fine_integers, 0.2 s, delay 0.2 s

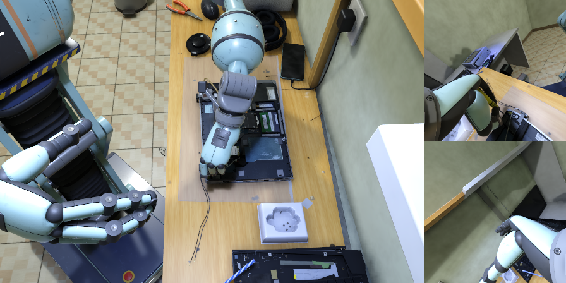R 506 -37 492, 7 94 -32, 99 -10 -8, 96, tips 15 -12 123, 21 106 124, 4 106 125, -13 107 122. L 437 206 75, -1 1 -100, -35 94 2, 0, tips 18 -34 106, 19 -56 107, 6 -43 65, -10 -41 57. Camera 707 -103 814, -36 41 -84, 74 67 1
50593,-3722,49199,-15543,-13237,-10301,9600,1494,-1202,12307,2112,10563,12425,394,10632,12533,-1255,10667,12163,43676,20590,7517,5513,-30900,-238,21,1792,-3433,10589,1891,-5568,10738,624,-4340,6462,-984,-4131,5724

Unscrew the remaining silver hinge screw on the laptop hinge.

50613,-3689,49183,-15542,-13242,-10307,9600,1492,-1200,12307,2112,10562,12425,393,10631,12533,-1256,10666,12164,43897,20910,7369,15113,-27438,-188,0,1859,-3968,10335,1973,-5067,10510,624,-4437,6359,-983,-4211,5657
